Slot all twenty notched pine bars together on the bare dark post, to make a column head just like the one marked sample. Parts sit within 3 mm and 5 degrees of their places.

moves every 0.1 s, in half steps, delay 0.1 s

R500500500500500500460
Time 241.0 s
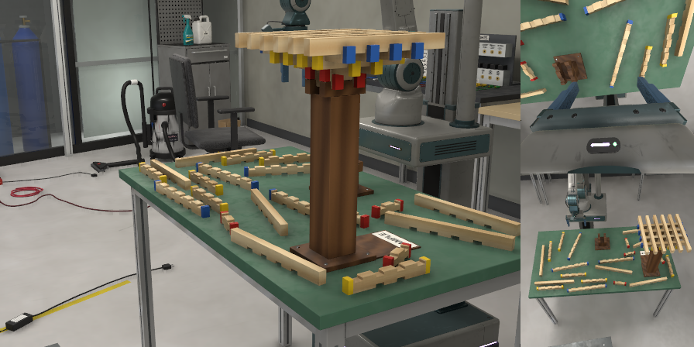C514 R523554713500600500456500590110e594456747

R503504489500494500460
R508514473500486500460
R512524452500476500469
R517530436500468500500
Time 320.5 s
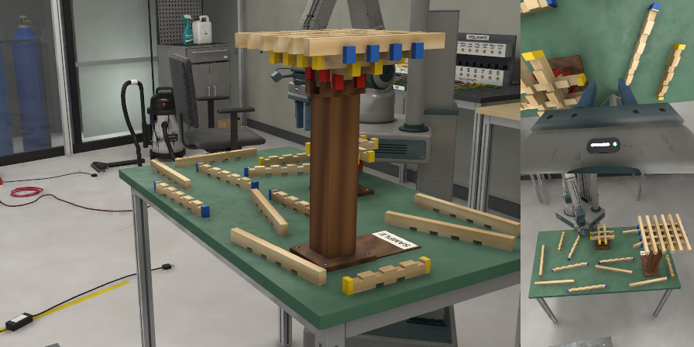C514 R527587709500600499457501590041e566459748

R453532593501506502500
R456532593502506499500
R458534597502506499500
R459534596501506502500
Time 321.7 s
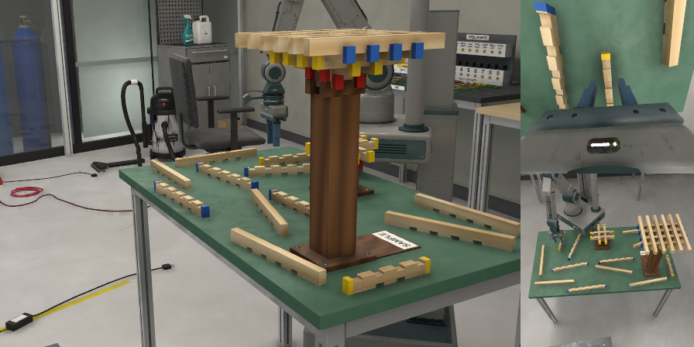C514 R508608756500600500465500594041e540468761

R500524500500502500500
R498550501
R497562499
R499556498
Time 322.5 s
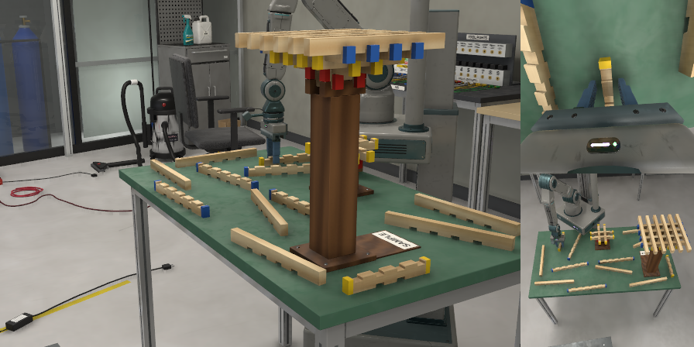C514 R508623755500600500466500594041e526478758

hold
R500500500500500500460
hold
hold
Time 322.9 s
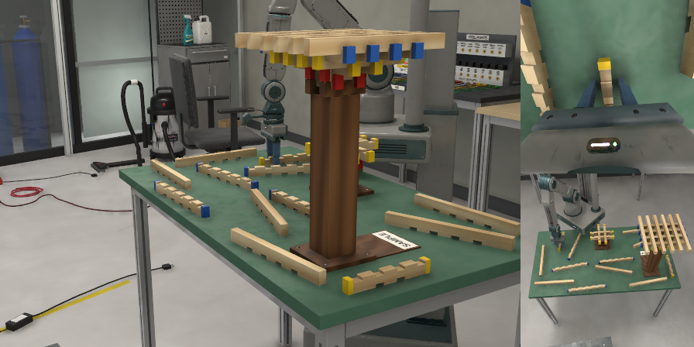C514 R508623756500600500466500594041e525478758

hold
hold
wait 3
R499476498
R498450492
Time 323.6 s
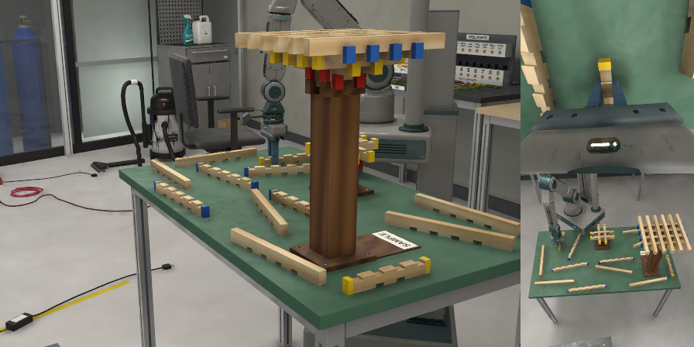C514 R508623755500600500466500594018e525478758

R485430469500498500500
R472428442500496500500
R465436421502496499500e550474454
R467448408502494499500e536486450
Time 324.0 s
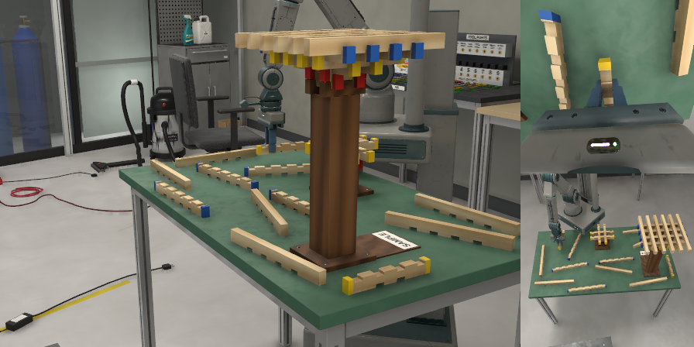C514 R505611749500600500465500594018e536470756

R473454403500494500500e529492457
R481456401498494501500e525494463
R495456400498494501500
R508458399500494500500
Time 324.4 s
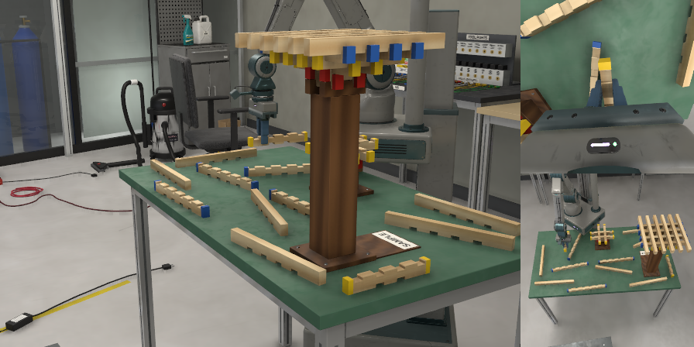C514 R499600729500600500461500592018e543467746

R523458402
R538456408499496498500
R554456417499494498500
R567460424500494500500
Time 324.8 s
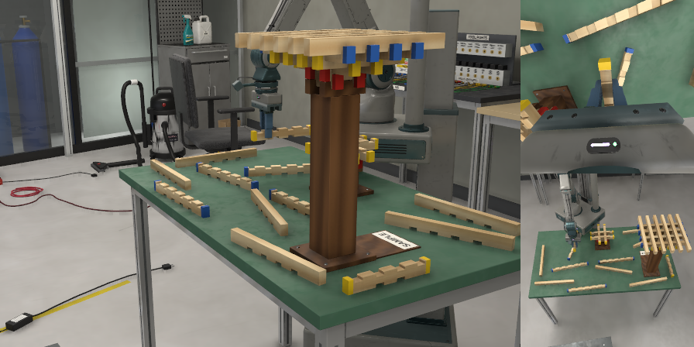C514 R503591709500600500458500591018e551465740

R578466431500494500500
R585472439500494500500
R592488447499494498500
R589504455
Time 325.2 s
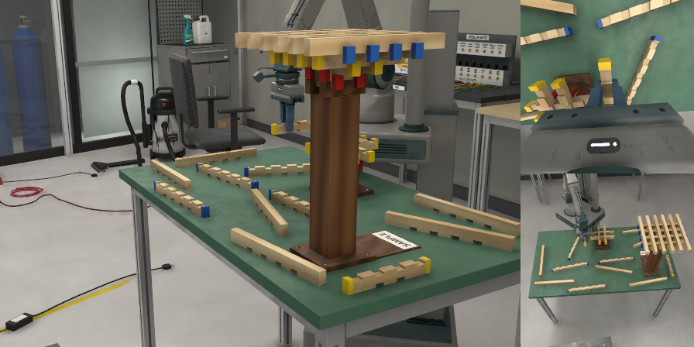C514 R518584694500600501454499589018e561462739

R564522471499496498500
R533530486
R510524497
R503510501500500500500
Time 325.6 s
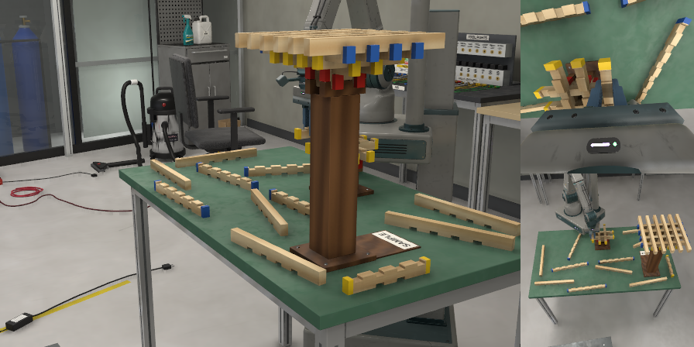C514 R532587687500600500452500588018e564462736

hold
hold
R498504501
R498510501
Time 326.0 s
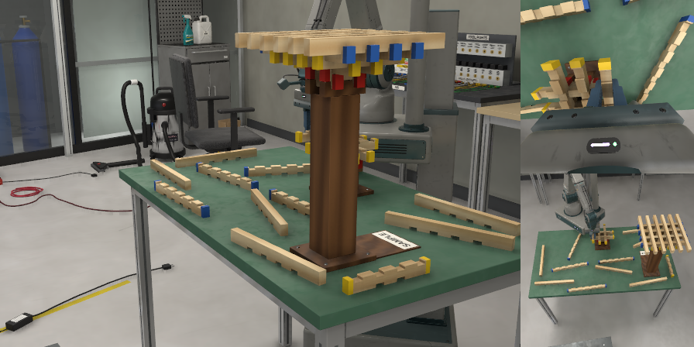C514 R532589687500600500452500588018e564463735

R498514501
R500516500
R500516500
R500514500
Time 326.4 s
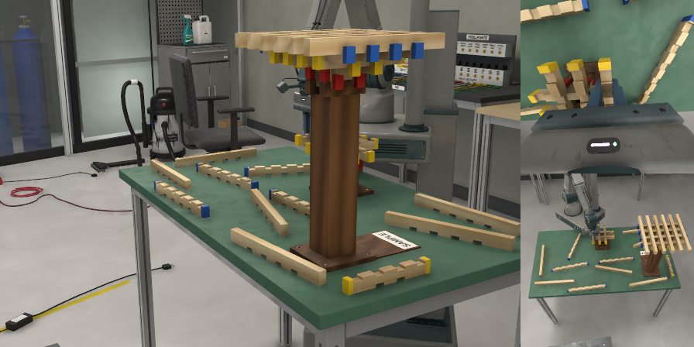C514 R532591687500600500452500588018e562464733

R500510500
R501508502
hold
hold
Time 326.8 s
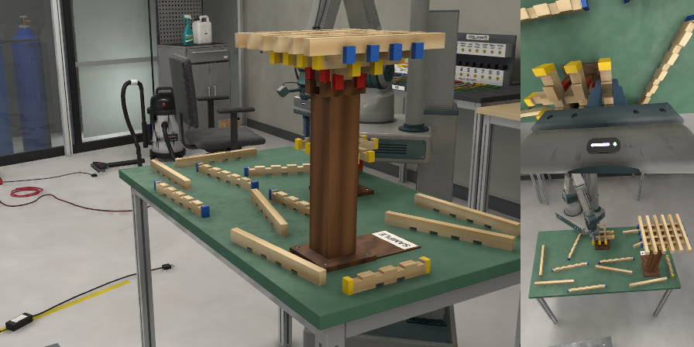C514 R532594687500600500452500588018e561465732

hold
R500500500500500500523
hold
hold
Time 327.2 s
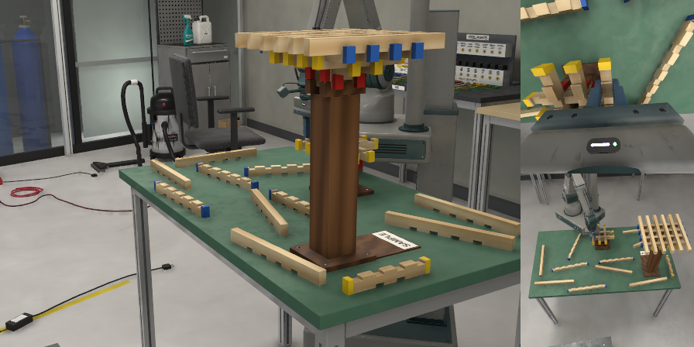C514 R532594687500600500452500588035e561465732

hold
R498486501
R498464501
R500440500
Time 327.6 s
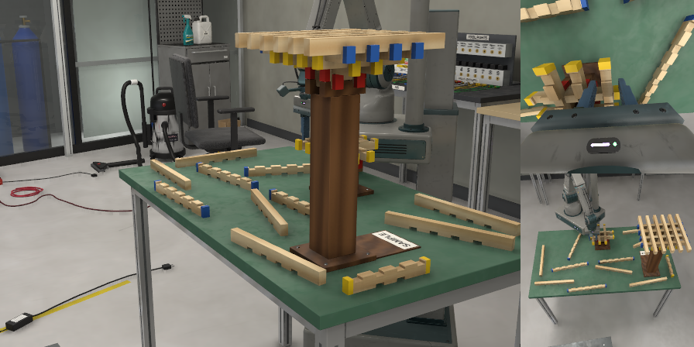C514 R532592687500600500452500588041e561464732

R501418502
R500430500
R500472500
R502504499
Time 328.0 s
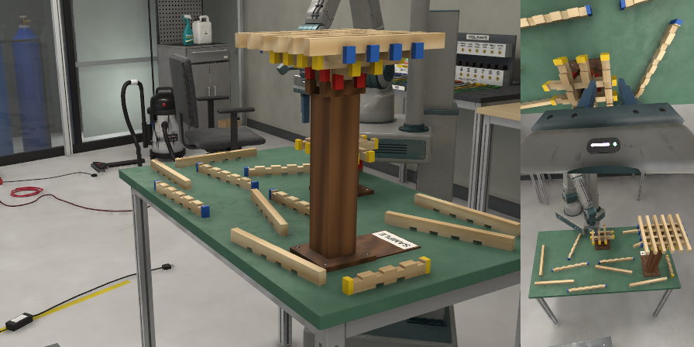C514 R532578687500600500452500588041e568460741

hold
hold
hold
hold
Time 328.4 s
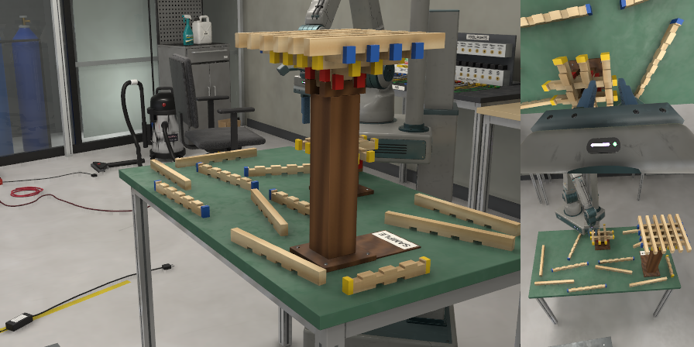C514 R532579687500600500452500588041e568460741

R500502500 B498500497
B491500488
R500500500 B482500475
R501498502 B472501465
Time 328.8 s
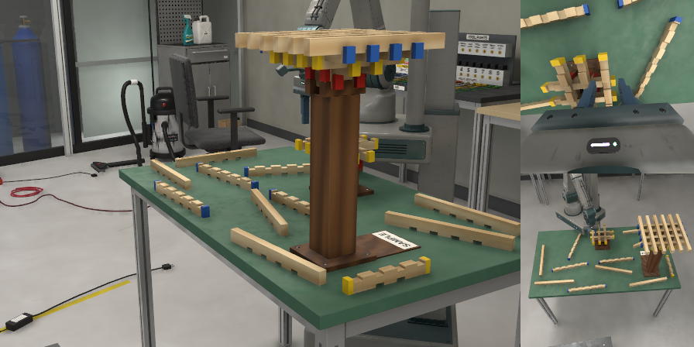C514 R532580689500600500455500589041e569460741

B464501457
B457501448
R500500500 B452502439
B448502431
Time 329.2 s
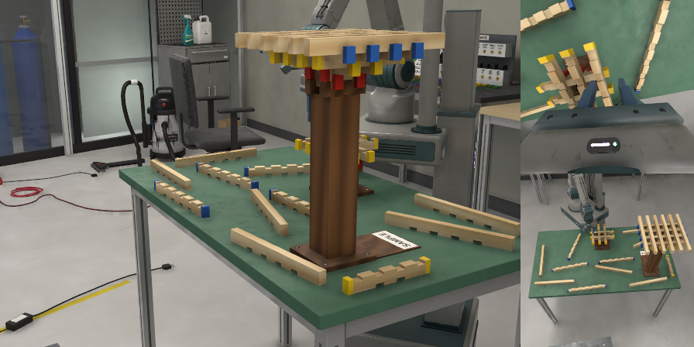C514 R537580696500600500469500595041e580460741

R498500501500502500500 B446503426
R500500500 B445503425
B447503426
B450502431
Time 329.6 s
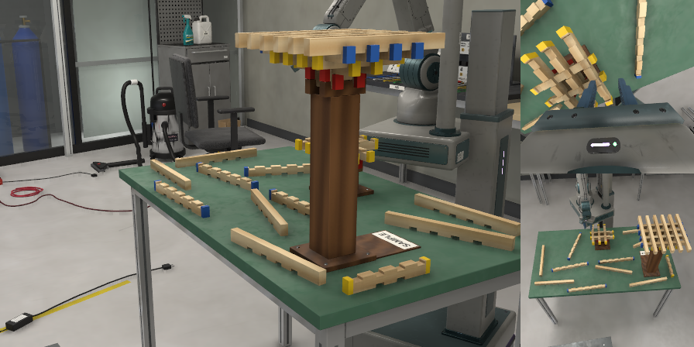C514 R545580704500600500491500600041e597460739

B456502437
R500500500 B462501445
B470501456
B478500469
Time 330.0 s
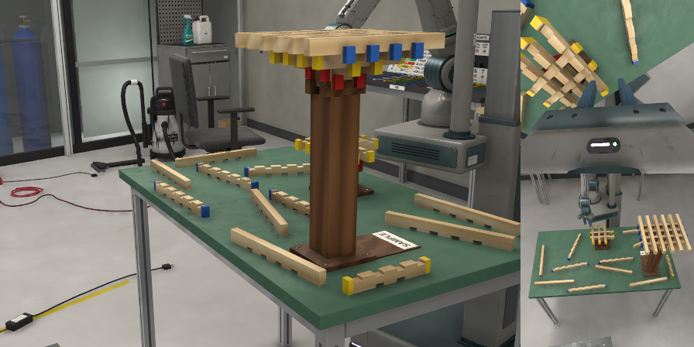C514 R553580709500600500509500600041e611460734

R499500498 B488500483
R499500498500498500500 B494500497
B489500512
B475499529
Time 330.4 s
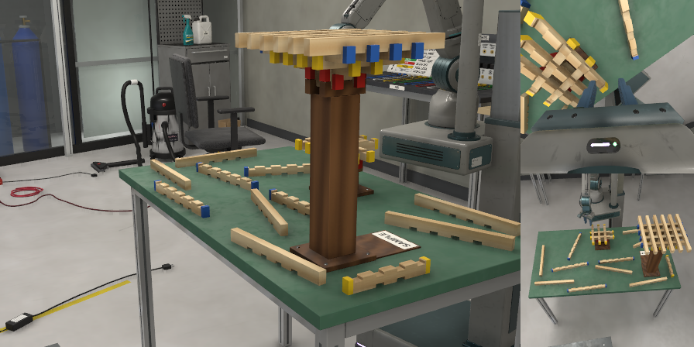C514 R556580708500600500511500599041e616460730

R504498495 B460498547
R505498493 B449497562
B442496570
R502500499 B439495575
